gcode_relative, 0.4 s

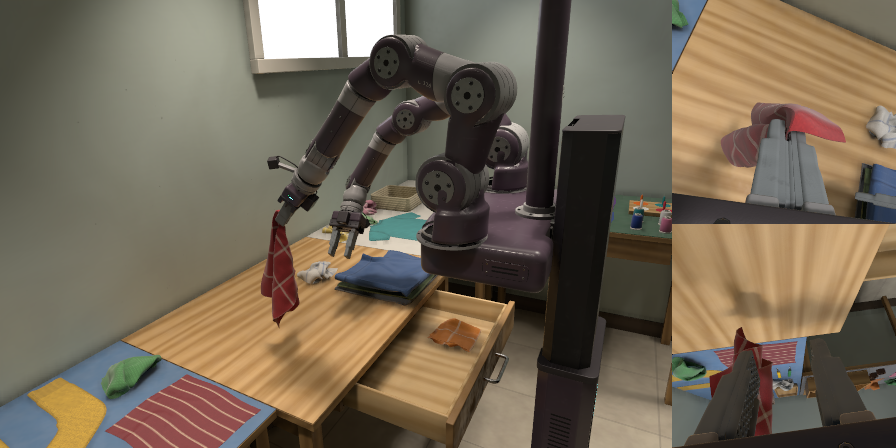R 472 -44 987, -6 67 -74, -100 -9 0, 41. L 514 141 1145, 64 -4 -76, 11 -98 14, 2. Base. Camera -198 959 1485, 53 -79 -32, -84 -54 -7

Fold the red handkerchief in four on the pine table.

T2 G91 G1 X0.0 Y0.0 Z0.0 A0.0 B0.0 C0.0 S5.1
